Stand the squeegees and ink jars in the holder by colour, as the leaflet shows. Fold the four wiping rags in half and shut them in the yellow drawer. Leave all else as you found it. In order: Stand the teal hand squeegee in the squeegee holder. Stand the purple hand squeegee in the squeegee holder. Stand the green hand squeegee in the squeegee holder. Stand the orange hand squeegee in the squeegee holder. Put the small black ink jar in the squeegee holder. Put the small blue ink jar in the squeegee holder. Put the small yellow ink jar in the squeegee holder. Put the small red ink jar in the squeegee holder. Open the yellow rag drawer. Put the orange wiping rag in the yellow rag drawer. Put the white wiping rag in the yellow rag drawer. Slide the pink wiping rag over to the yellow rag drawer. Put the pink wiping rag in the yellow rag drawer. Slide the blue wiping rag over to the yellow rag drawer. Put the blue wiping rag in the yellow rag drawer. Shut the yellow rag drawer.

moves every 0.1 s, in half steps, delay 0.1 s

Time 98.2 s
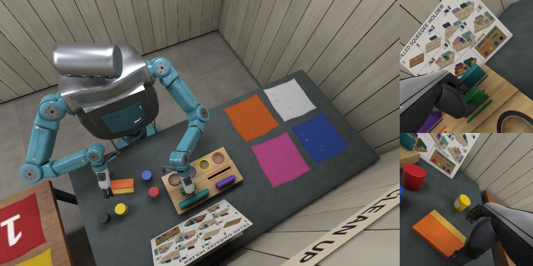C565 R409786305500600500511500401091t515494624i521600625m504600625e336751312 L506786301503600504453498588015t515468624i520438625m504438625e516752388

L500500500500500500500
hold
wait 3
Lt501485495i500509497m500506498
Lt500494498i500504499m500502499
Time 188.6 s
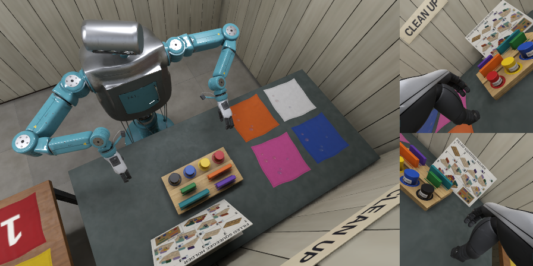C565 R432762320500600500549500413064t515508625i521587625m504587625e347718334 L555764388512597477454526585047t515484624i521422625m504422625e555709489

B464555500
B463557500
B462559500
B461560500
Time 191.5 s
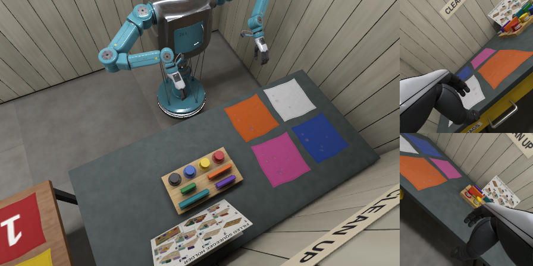C565 R491762431500600500549500413064t515508625i521587625m504587625e406718444 L614764499512597477454526585047t515484624i521422625m504422625e614709600

hold
L498508500498500498500t500499500i500501500m500501500
L498518502493500497500t500495500i500503500m500502500
L495538507489500494500t500498500i500502500
L493556509482498491500t500496500i500503500m500502500
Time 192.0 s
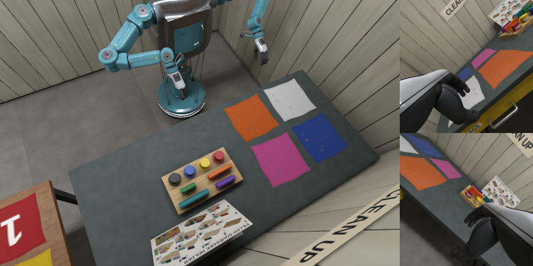C565 R491762431500600500549500413064t515508625i521587625m504587625e406718444 L613766499514596475454528584045t515483624i521423625m504423625e614709600

L491572510478498487500t500499500i500501500m500502500
L490582512473500484500t500496500i500502500
L488586512471500484500t500499500m500502500
L486588512471500484500t500496500i500503500
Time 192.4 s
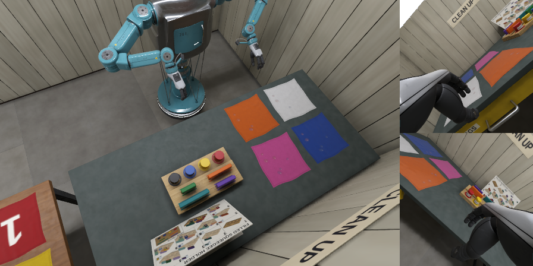C565 R491762431500600500549500413064t515508625i521587625m504587625e406718444 L612780501522590461456545578040t515480624i521426625m504425625e615713598

L487586510471500484500t500501500i500501500
L489582506471502484500t500501500m500501500
L496574499475502486500e492572451
L501566492480500487500e489566447
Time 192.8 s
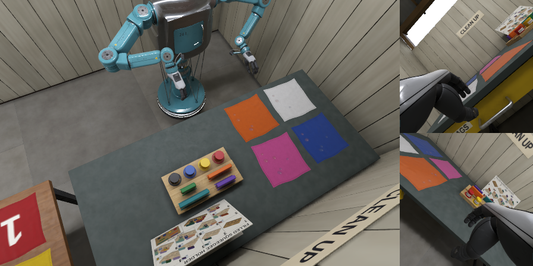C565 R491762431500600500549500413064t515508625i521587625m504587625e406718444 L610798502531576444463565567037t515479624i521428625m504426625e615728590

L507558483484500490500
L510552476487500492500
L514546473489498494500
L514542473489498494500
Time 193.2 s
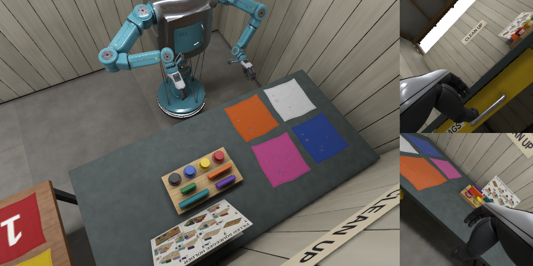C565 R491762431500600500549500413064t515508625i521587625m504587625e406718444 L611811499536566434469575558038t515480624i521427625m504427625e612741579

L513538478491500495500
L511532480491500495500
L508522487
L505512491498500498500
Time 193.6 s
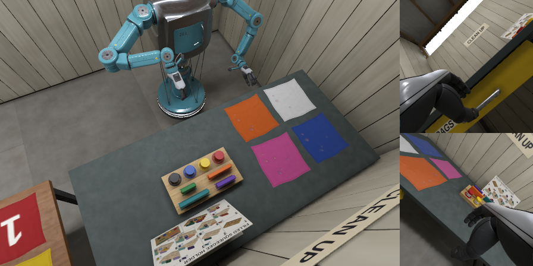C565 R491762431500600500549500413064t515508625i521587625m504587625e406718444 L614819494539559429472581552038t515480624i521427625m504427625e607750572

hold
L502502500
hold
hold
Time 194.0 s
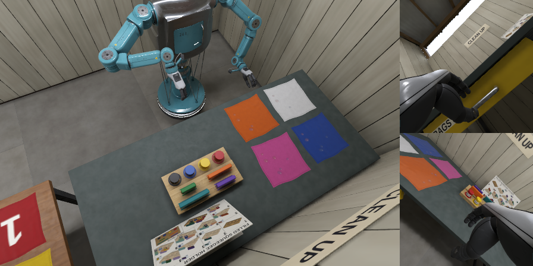C565 R491762431500600500549500413064t515508625i521587625m504587625e406718444 L615821492539558428472582551038t515480624i521427625m504427625e606752571

L500502498
L503504493
L506508489
L510512484
L511516478500498498500
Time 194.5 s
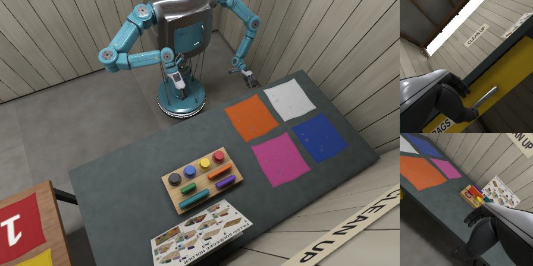C565 R491762431500600500549500413064t515508625i521587625m504587625e406718444 L615822491539558428472582551038t515480624i521427625m504427625e606753570

L512518476
L511518478
L511514482
L508510487
